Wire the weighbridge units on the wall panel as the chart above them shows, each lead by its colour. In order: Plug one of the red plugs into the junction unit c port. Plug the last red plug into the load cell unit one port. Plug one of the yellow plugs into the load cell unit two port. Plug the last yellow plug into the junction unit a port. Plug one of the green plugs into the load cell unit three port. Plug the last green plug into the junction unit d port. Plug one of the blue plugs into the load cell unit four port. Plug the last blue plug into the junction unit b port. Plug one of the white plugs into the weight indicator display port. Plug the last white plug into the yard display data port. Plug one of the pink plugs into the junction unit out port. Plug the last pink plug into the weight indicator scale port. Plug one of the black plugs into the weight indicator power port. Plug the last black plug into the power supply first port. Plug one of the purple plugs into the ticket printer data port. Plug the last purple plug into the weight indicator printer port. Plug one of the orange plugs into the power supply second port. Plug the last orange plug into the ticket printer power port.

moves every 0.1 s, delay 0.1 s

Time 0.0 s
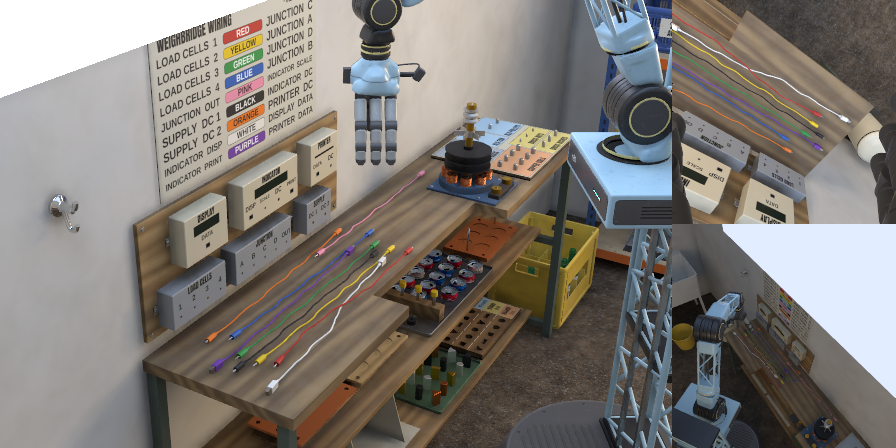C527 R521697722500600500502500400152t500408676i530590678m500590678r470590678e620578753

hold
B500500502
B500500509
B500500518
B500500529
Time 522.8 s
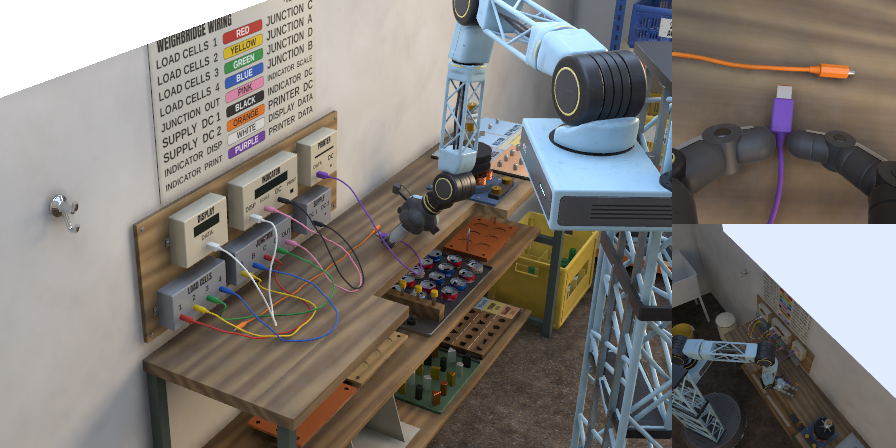C527 R540810831448574543551487585008t500482659i530607671m500513661r470609670e586646805

R501459496499500501500t500513492i500498501m500482490r500496502
R498452495t500510494i500499500m500486493
R496447496499500501500t500512493i500503498m500484491r500496502
R495445495498499501500t500513492i500506496m500480488r500496502
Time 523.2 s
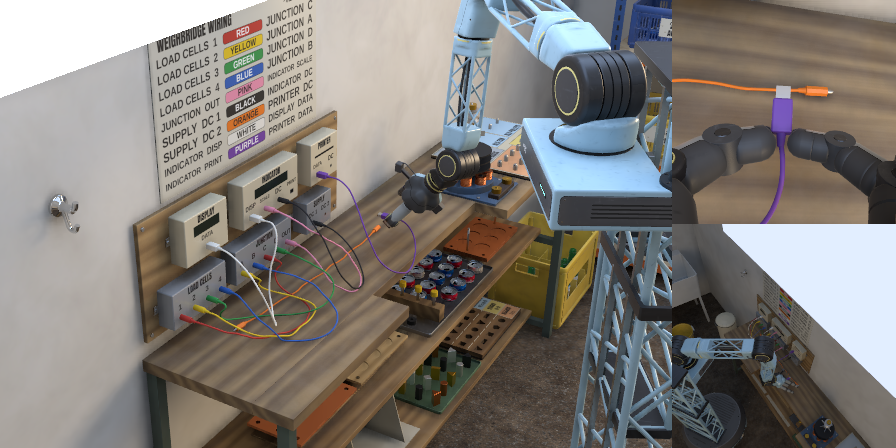C527 R540793829447574542551488585008t500482659i530601675m500513661r470605672e589630803

R495445495t500514491m500478486r500496502e507446483
R495445496499500501500t500516489m500475483r500496502
R493445494499500501500t500517488i500506496m500473481r500496502
R488448489498500502500t500518488m500472480
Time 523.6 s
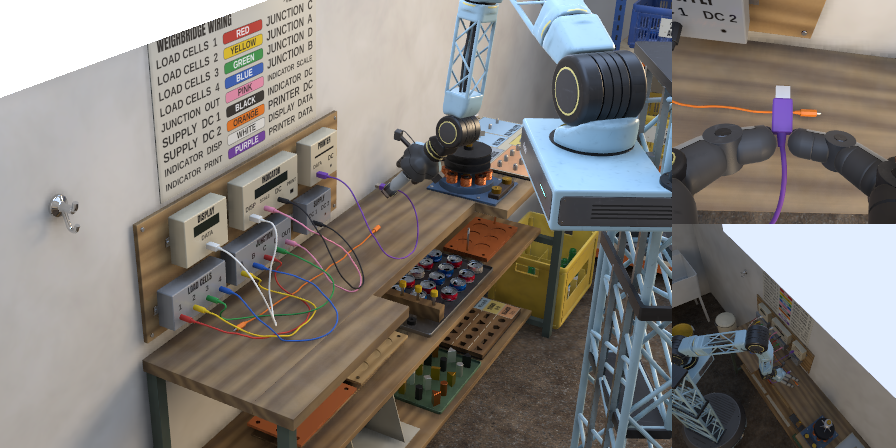C527 R538771827446574541551490585008t500482659i530602674m500513661r470600674e591608796

R483452482r500497501
R475464473498500501500
R467475466499500501500
R463488462499500501500r500498501
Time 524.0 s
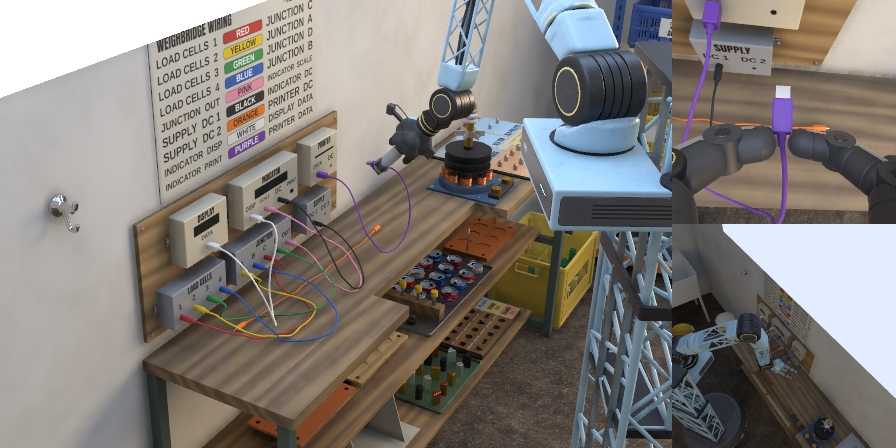C527 R530753819445574539552493585008t500482659i530603674m500513661r470597676e591590786

R461496461499500501500t500515490i500504497m500476484r500496501
R461500459498500501500t500512492i500503498m500481488r500494502
R461501459t500509494m500485491r500495502
R462502460499500501500i500505497r500499501
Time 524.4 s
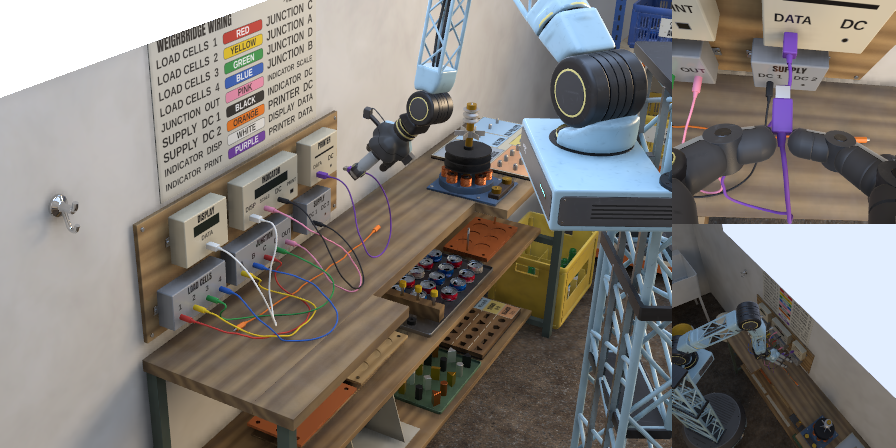C527 R515751802444574538552496585008t500482659i530601674m500513661r470592677e578587778

R463506460499500501500r500501500
R465514464499501501500
R467522471499500501500i500504497r500502499
R469522486e470523494
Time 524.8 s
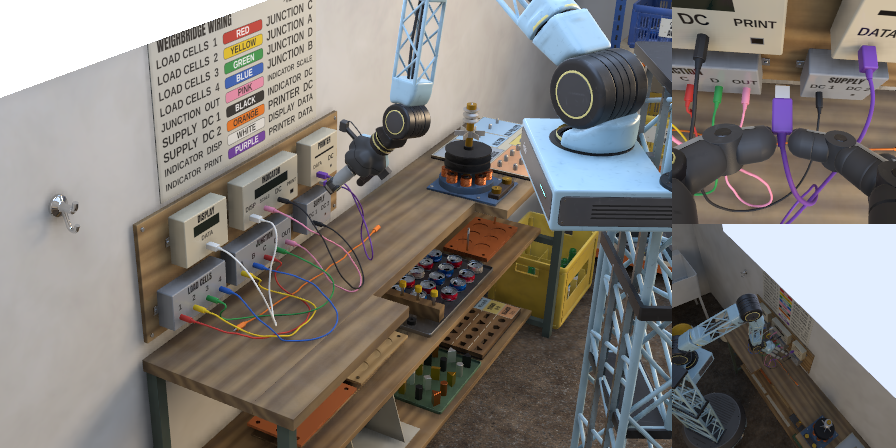C527 R500755787443574537553497585008t500482658i530604673m500513661r470592677e562590771

R471516502
R475509510t500510495i500505497m500483490r500501499
R480505511t500512494m500480488
R489503507t500514492m500478486
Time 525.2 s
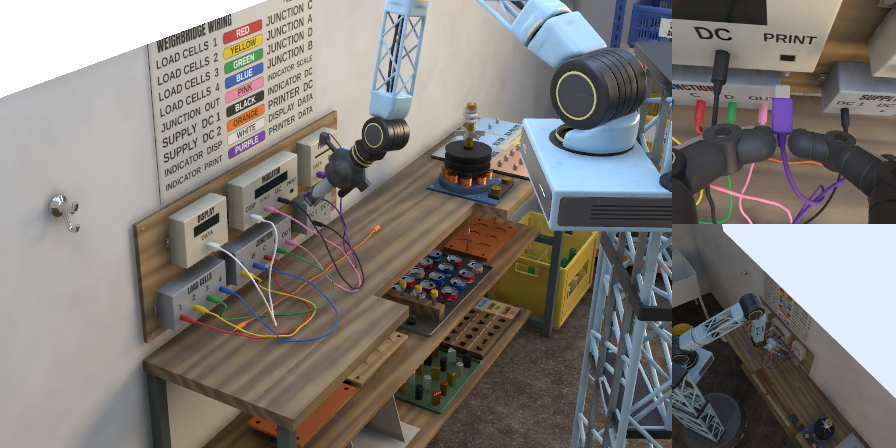C527 R489761787443573537552498585008t500482659i530603673m500513661r470593677e553598770

Rt500512493m500480488
Ri500500499m500481489r500499501
Rt500510494m500484491
Rr500500501
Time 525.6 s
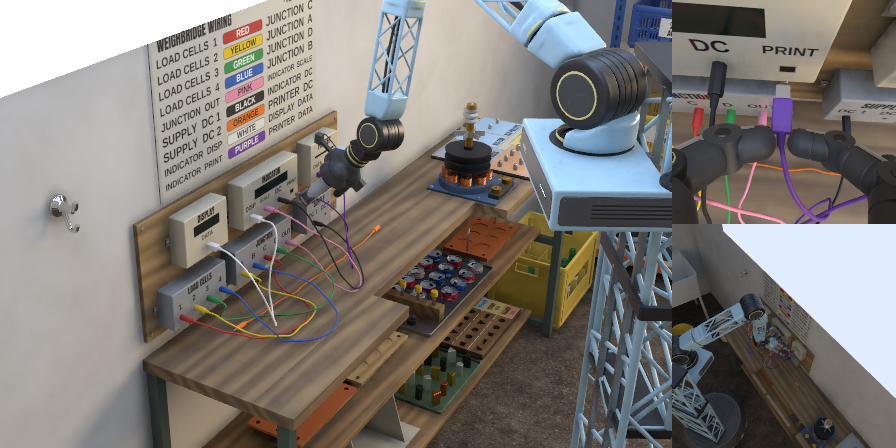C527 R487762788443573537552498585008t500482659i530606671m500513662r470594676e552599770

Ri500494503
Ri500492504r500501499
hold
Ri500494503
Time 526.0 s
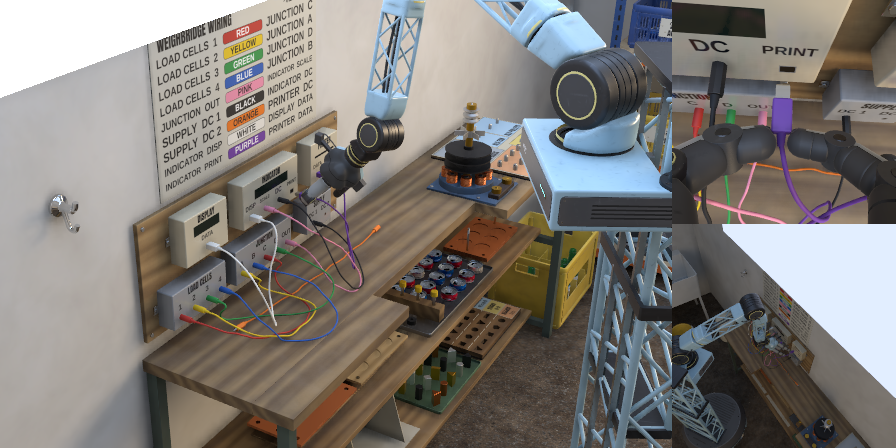C527 R487762789443573537552498585008t500482659i530600674m500513662r470594677e552599770

Ri500495502
hold
hold
hold
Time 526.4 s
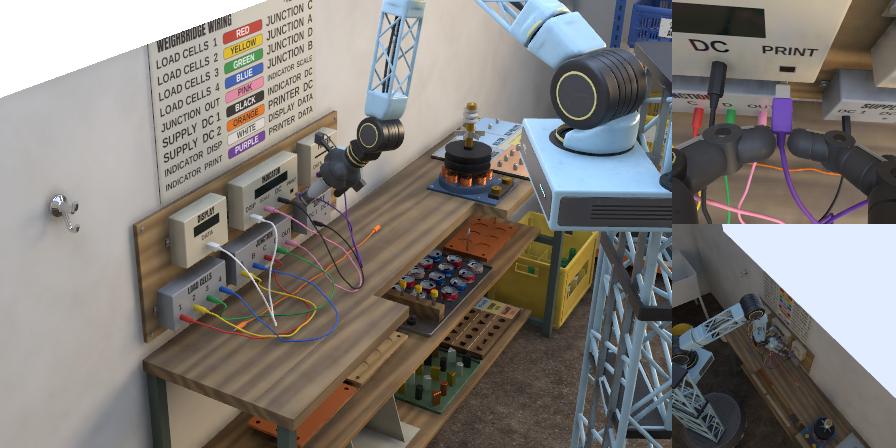C527 R487762789443573537552498585008t500482659i530595676m500513662r470594676e552599770

hold
hold
hold
R498499503499501500500
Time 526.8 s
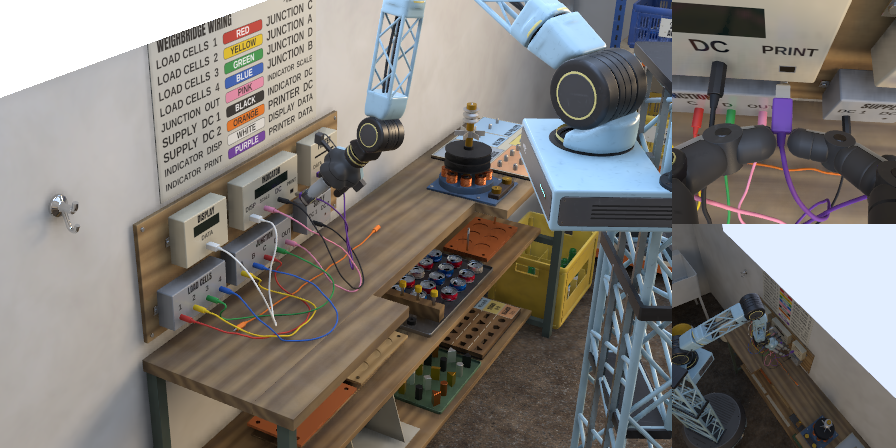C527 R487762789443573537552498585008t500482659i530594676m500513662r470594676e552599770

R496498505498501499500
R494497506498501498500
R495497505498500498500
hold
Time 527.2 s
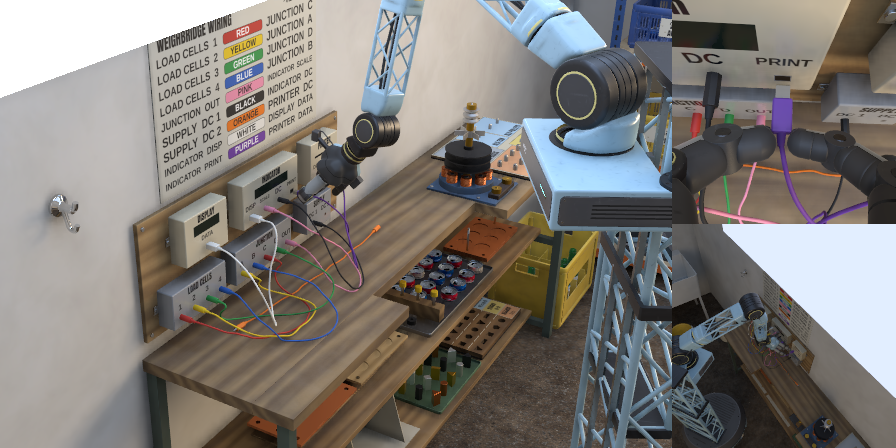C527 R485761790444575536553499585008t500482659i530594676m500513662r470594676e553598769

R499499501
hold
hold
hold
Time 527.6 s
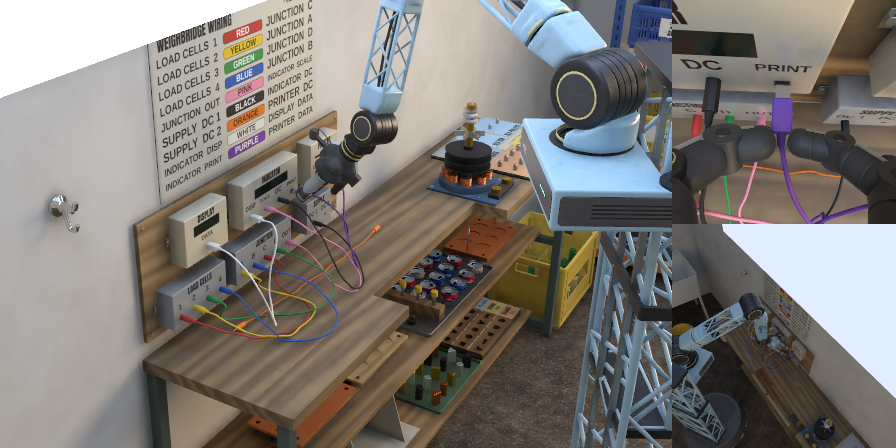C527 R485761791445576535553500585008t500482659i530594676m500513662r470594676e553597769

R500500500
R498500500
R497500500
R497500501
R498500501
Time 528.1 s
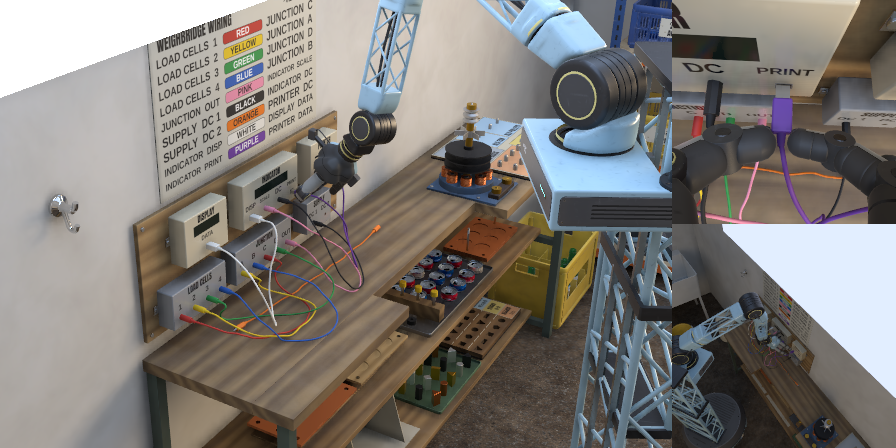C527 R484761791445576535553499585008t500482659i530594676m500513662r470594676e553597769

R498500502
R497500502
R496500502t500511494m500483490
R496500502t500513493m500480488
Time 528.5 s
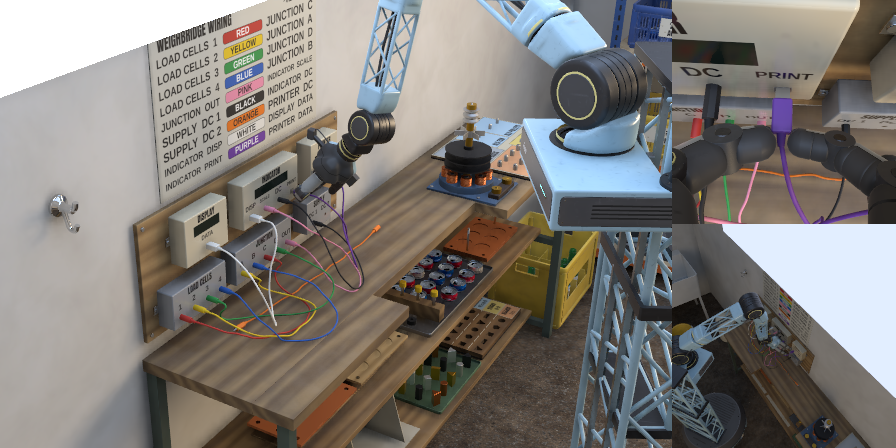C527 R483761791445576535553499585008t500482659i530594676m500513662r470594676e552597769

R496500502t500514491m500478485
Rt500516490m500475483
Rt500517489m500473481
Rt500519488m500470479
Rt500521486m500468475
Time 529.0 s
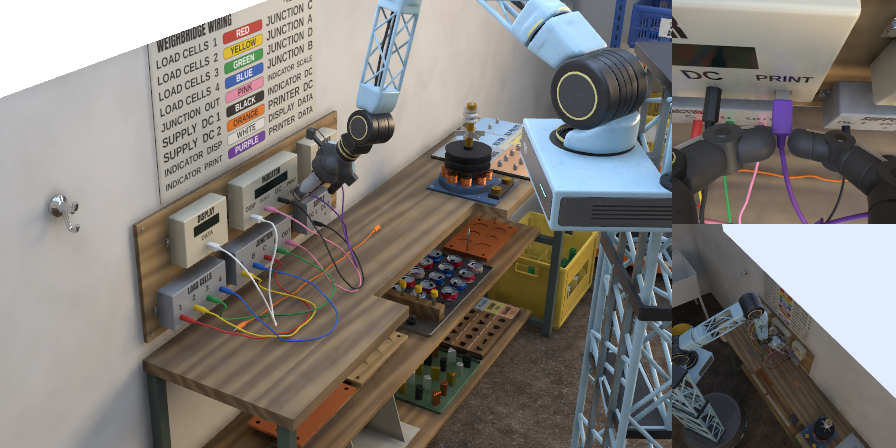C527 R483760792445576535553499585008t500482659i530594676m500513662r470594676e552598769

R498500501t500523485m500466473
R497500502t500523484m500465472
R496500503
R496500503
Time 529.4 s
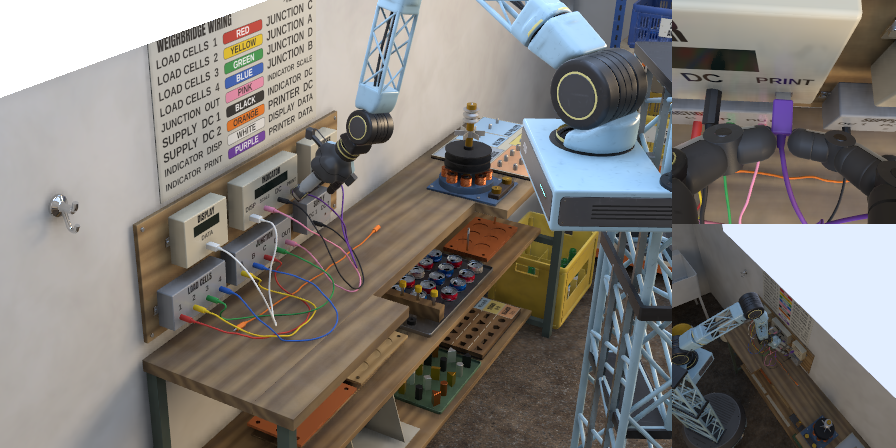C527 R483761792445576535553500585008t500482659i530595676m500513662r470594676e552598769

hold
R496500503
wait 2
R496501503502500503500
R496502503505499508500
R497503503508499512500
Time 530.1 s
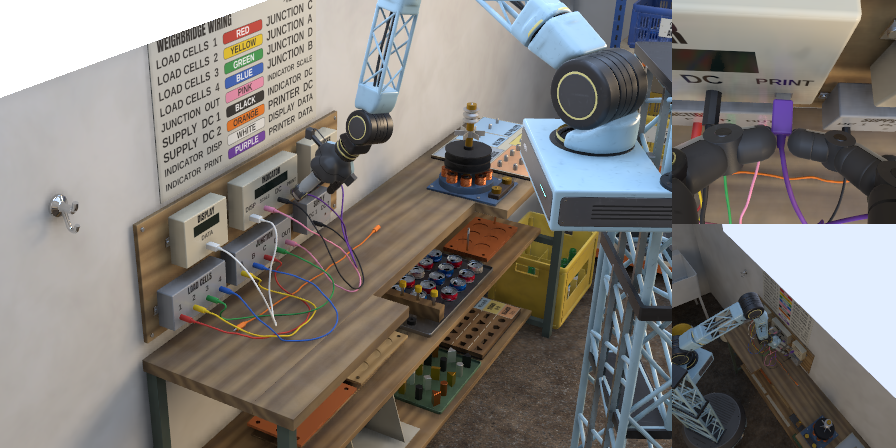C527 R482761792444575536554500584008t500482659i530595676m500513662r470594676e552598769

R497502503509499515500
R497502502510500515500
R497502502509500515500
R497502502509500515500
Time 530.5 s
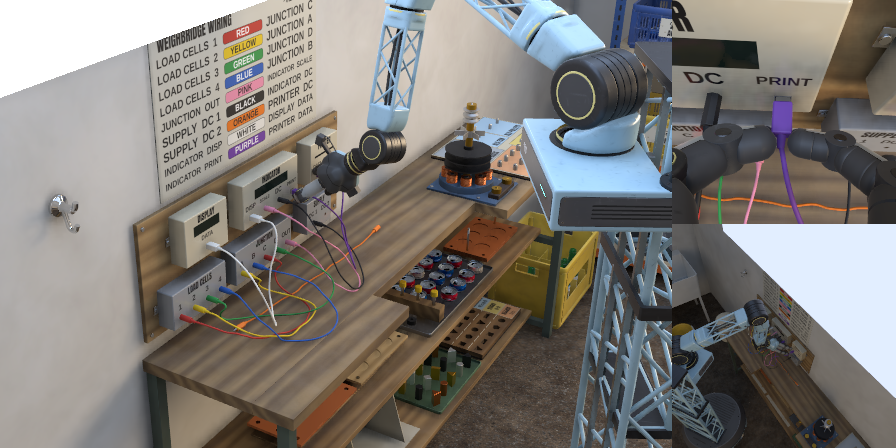C527 R482761792432560543553499585008t500482659i530595676m500513661r470594676e553609776

R497502502509500515500
R497501502510500515500
R497502502510500515500
R497501502508500513500
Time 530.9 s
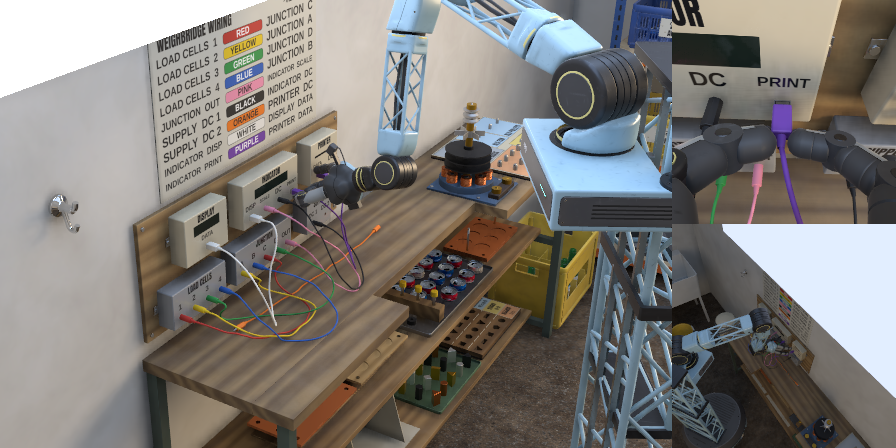C527 R482762792422540549553499585008t500482659i530595676m500513661r470594676e552623782

hold
hold
hold
hold
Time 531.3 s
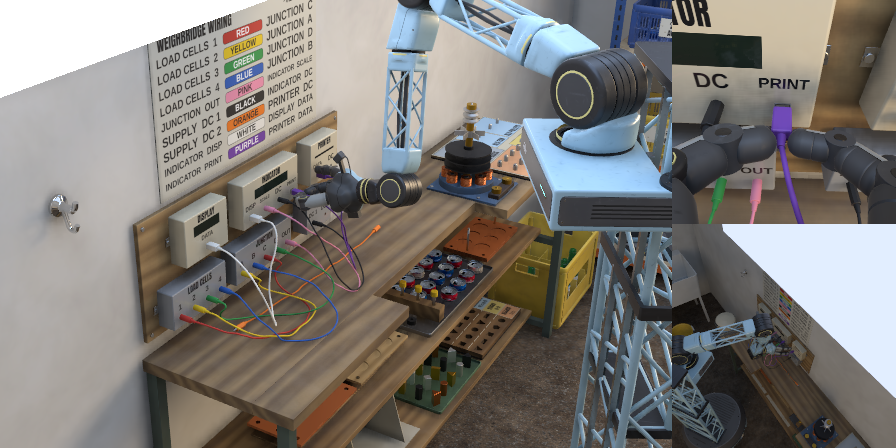C527 R482762792419528551553500585008t500482659i530595676m500513661r470594676e551632784

hold
R496498503
R495498504
R493498505
R492498506
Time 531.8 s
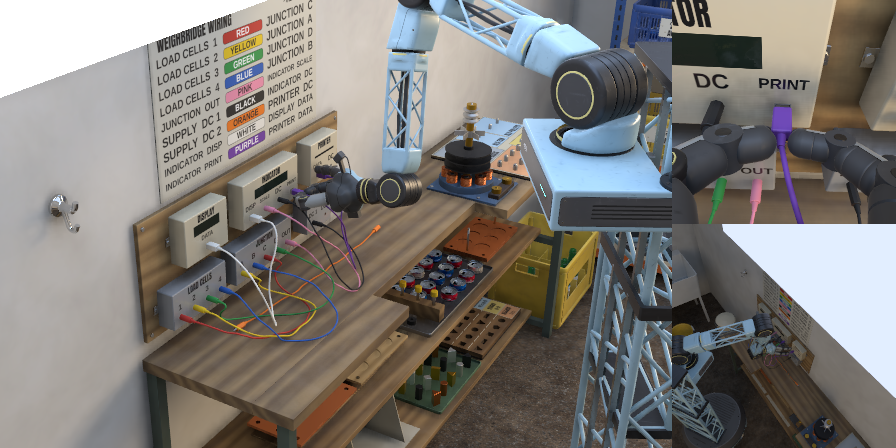C527 R482762792419528551553500585008t500482659i530595676m500513661r470594676e551632784

R490498507
R490499507
R490499506
R490499507
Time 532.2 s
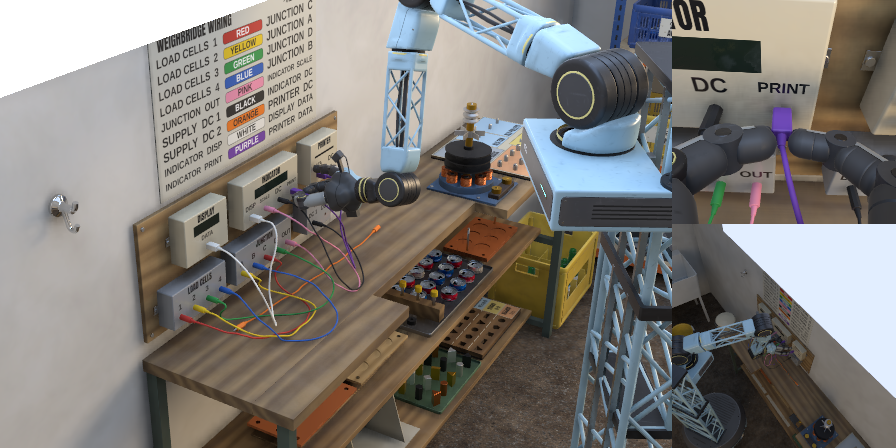C527 R481762793419528551553500585008t500482659i530595676m500513661r470594676e551631784

hold
R490499507
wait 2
R490499506t500523485m500465474r500501500
R492499505t500517489i500509496m500474482r500509496
R494499504t500507496i500520489m500490494r500517491
R496499503t500500499i500528482m500502499r500522486
Rt500499499m500503499r500516489
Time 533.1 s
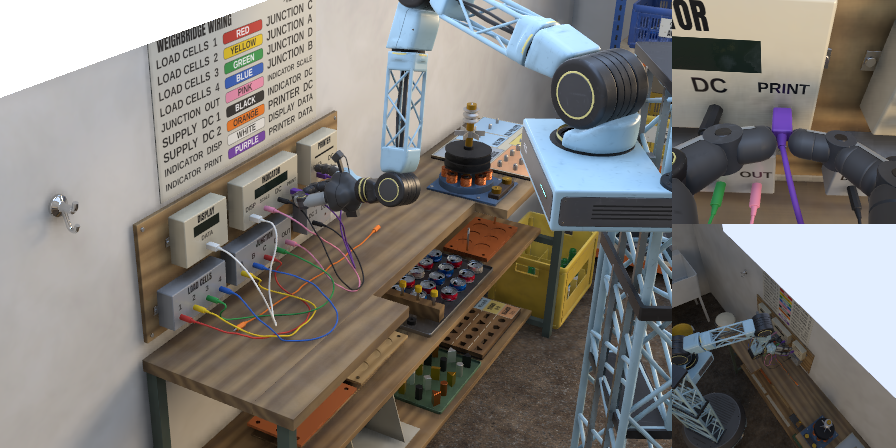C527 R481762793419528551553500585008t500482659i530603672m500513661r470602673e551631784

Ri500512490m500504500r500514490
hold
Rm500502500r500506495
Rt500499501m500500501
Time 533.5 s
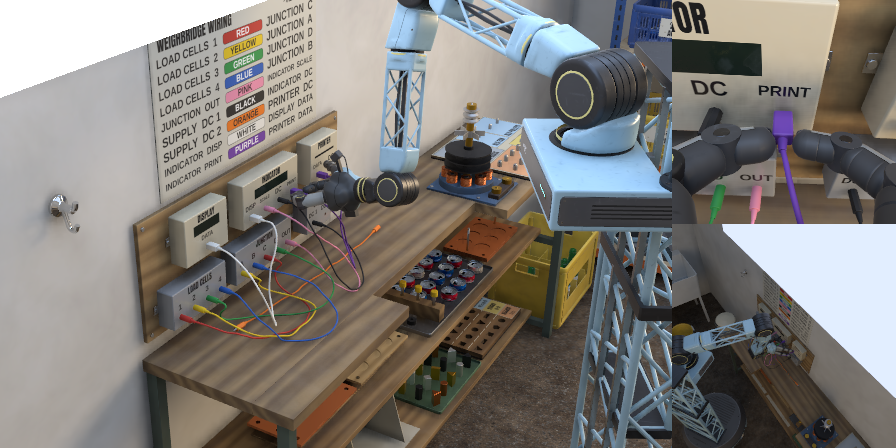C527 R480762793418528551553500585012t500481657i530624658m500517660r470622659e551631784

Rm500499500
hold
Rr500503497
Rr500503497
Rt500500501
Rr500503497
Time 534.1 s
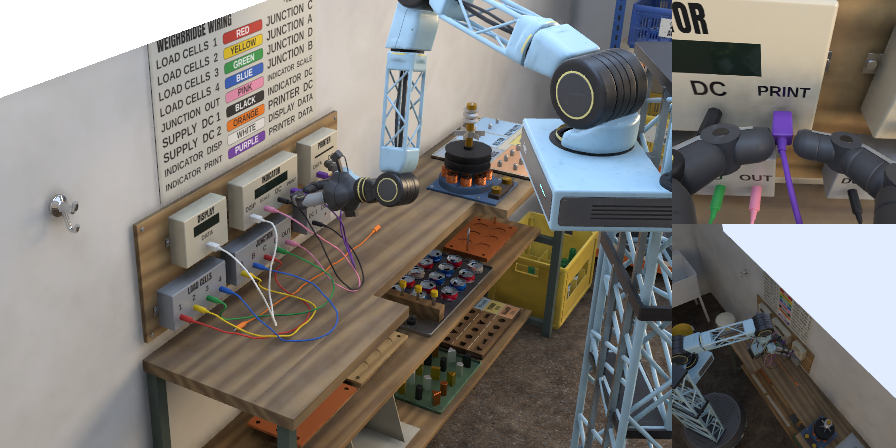C527 R480762794418528551553500585013t500481658i530624657m500517660r470619662e551631784

Rr500503497
Rr500506495
R500498500r500507494
R506492497
R513484494
R521478492499502500500
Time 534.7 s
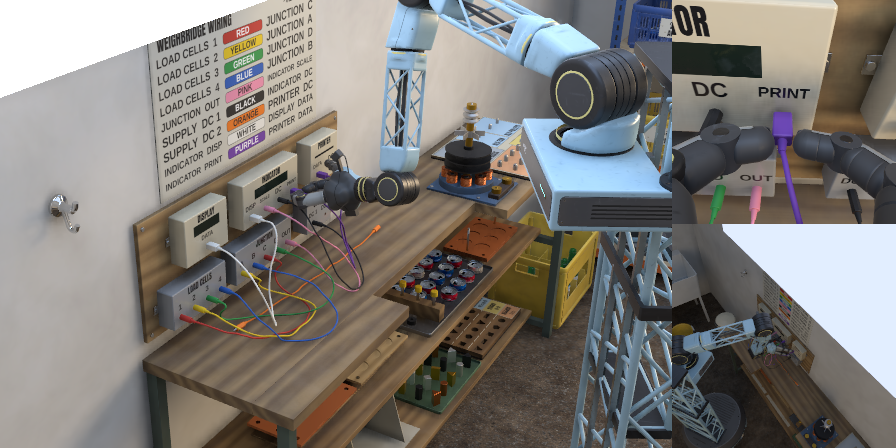C527 R481760793418527551553500585013t500481658i530624657m500517660r470624658e551630784

R526477497498504499500
R531482512495509497500
R534488528493514496500m500501500r500502498
R535494536491517495500r500503497
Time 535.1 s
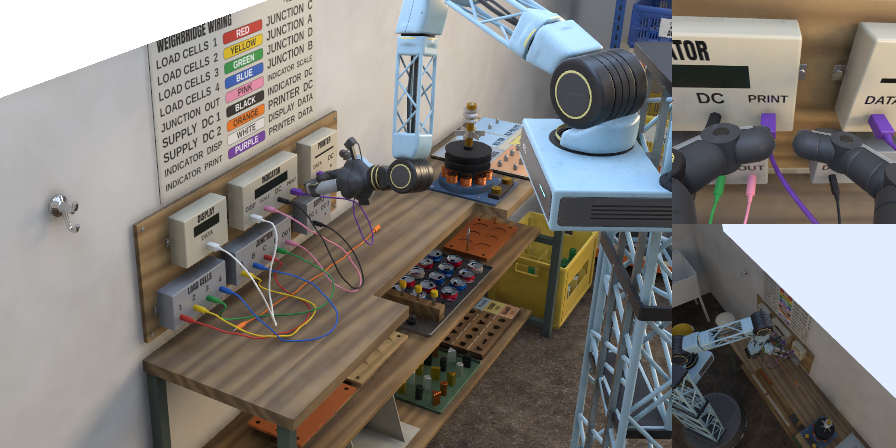C527 R491752793422531554558502582013t500481658i530624657m500517660r470623659e557621785

R536497537491518494500
R535498537491518494500r500505495
R534498537491518494500t500499500r500506494
R535499538490518494500r500507493
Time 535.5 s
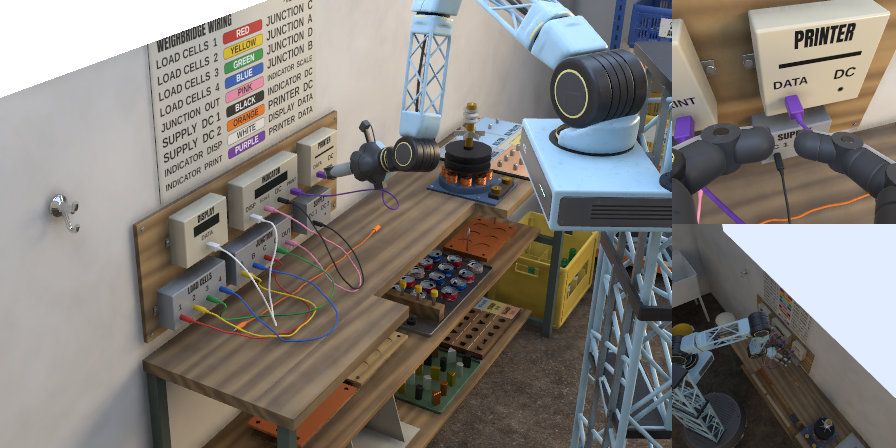C527 R505751808439543566575507566013t500481658i530624657m500518660r470622659e567611787

R534499538490517494500r500507492
R533503535491517494500r500508491
R530509532491517494500m500501500r500508490
R526518528490518493500r500509489
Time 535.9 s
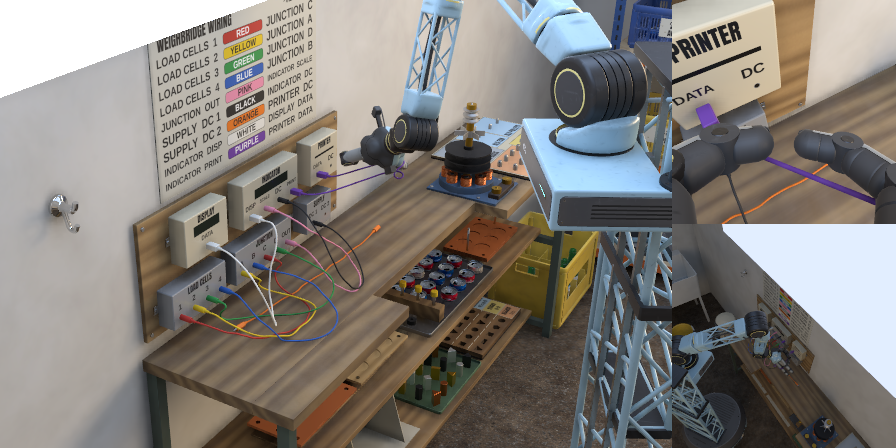C527 R519752823458556572589508545014t500480658i530624657m500518660r470622659e575602787

R524526524490518493500r500511487
R521534519490517493500r500513485
R518541516490516494500t500499500r500514483
R516546514490516494500r500516481
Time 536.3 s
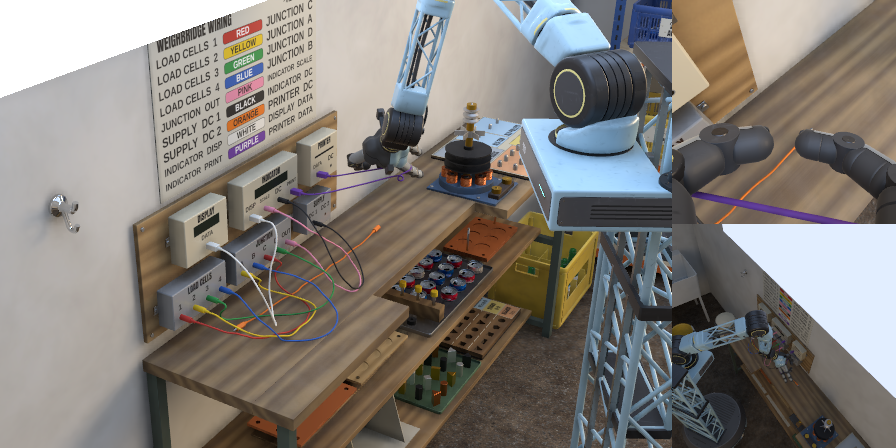C527 R527762833482568571598506520015t500480658i530624657m500518660r470622660e572605786

R515549513490515494500r500516481
R512550512490514494500r500513483
R510551512490514495500t500499500m500501500r500508488
R506549511491514496500r500505491
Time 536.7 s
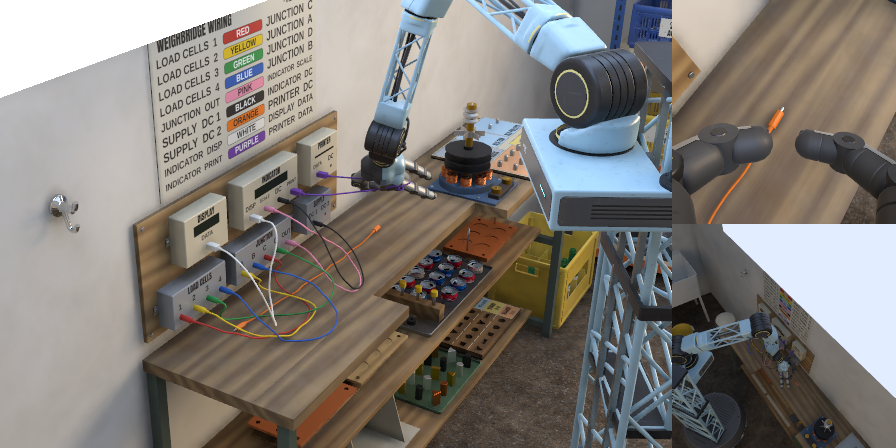C527 R532779838501576564600500498016t500479658i530624657m500518660r470633649e563618788

R504546511493513496500r500504493e491544507
R499539511495508497500r500503495
R495534511497504498500r500502496
R493528511r500501496
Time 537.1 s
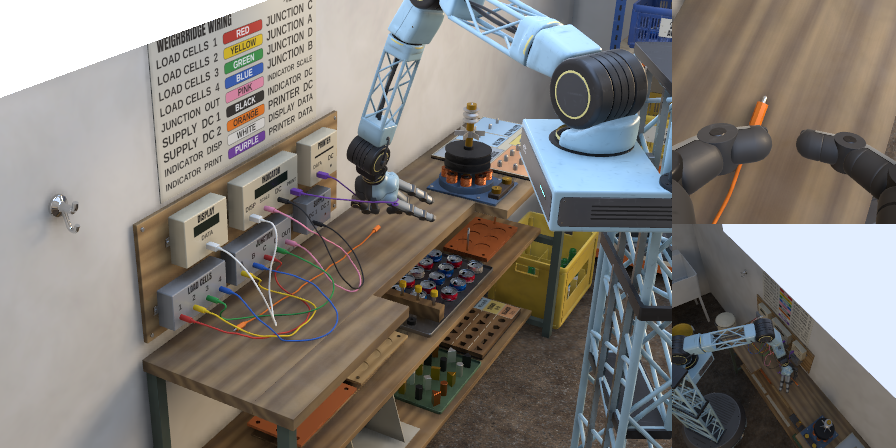C527 R534800843519583553597492478017t500479658i530624657m500519660r470635646e558635790

R494523509500500500500r500501497
R498515507r500501496
Rr500502496
Rr500502495
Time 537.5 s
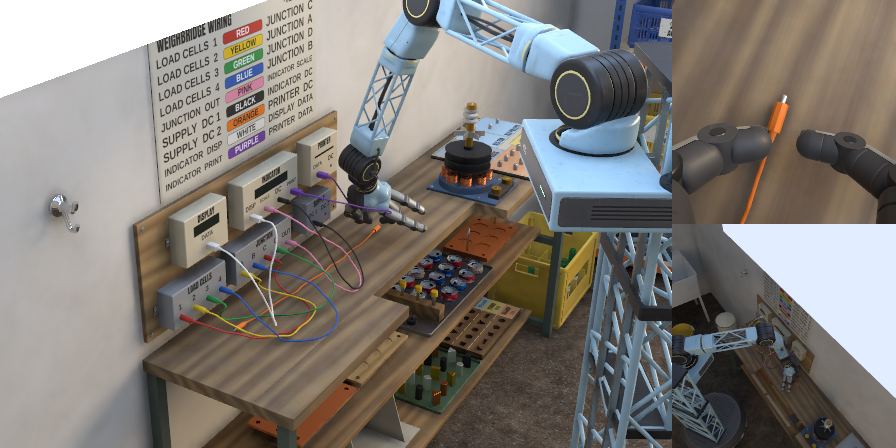C527 R530807845519584551597492477017t500479658i530624657m500519660r470632649e557643790

R507506505r500503495
R506506504r500503494
R505510506r500504494
R504516508502501496500r500504494
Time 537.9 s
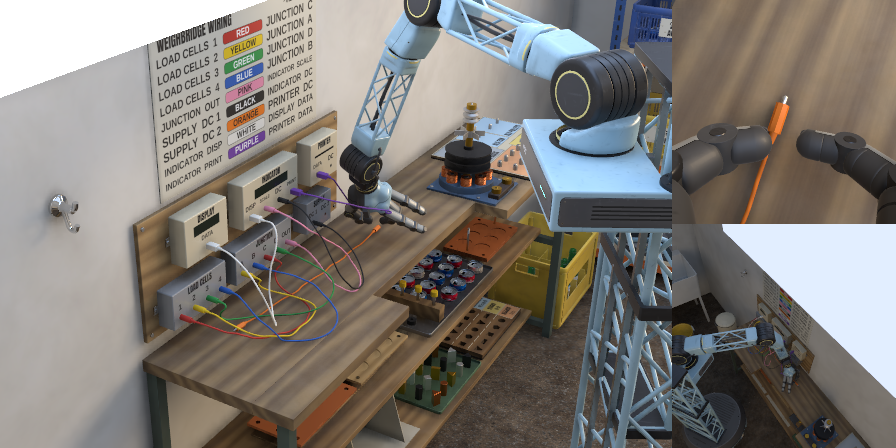C527 R530807846518584551597493477017t500479658i530624657m500519660r470631651e558643791

R505521509r500504494
R506523509502500496500r500504494
R508523509502500496500r500504493
R509523508r500504493
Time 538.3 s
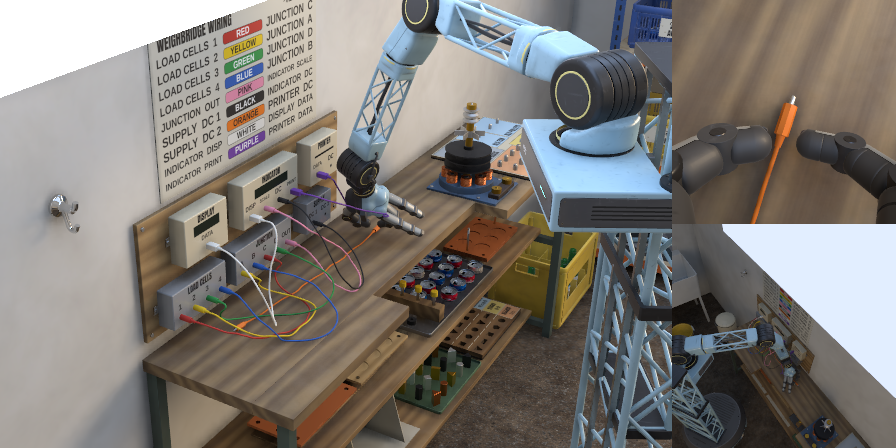C527 R528810847518584551597493477017t500479658i530624657m500519660r470630651e557647791

R510520507r500504493
Rr500504493
R512515508r500504493
Rr500505493
